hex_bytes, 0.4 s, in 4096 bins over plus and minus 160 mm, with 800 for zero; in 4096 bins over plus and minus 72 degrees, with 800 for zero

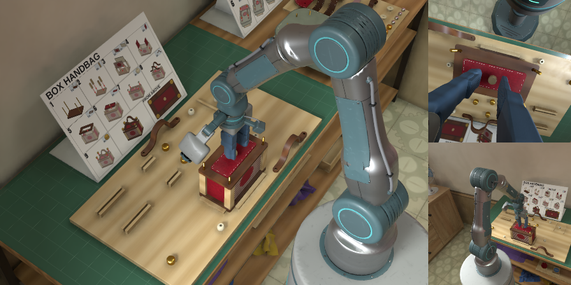R 44 1242 1017, 2 100 2, -61 3 -79, 36. Camera 1404, 0 76 65, 100 0 0

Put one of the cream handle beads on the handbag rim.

932AD65D97E5806A2998F
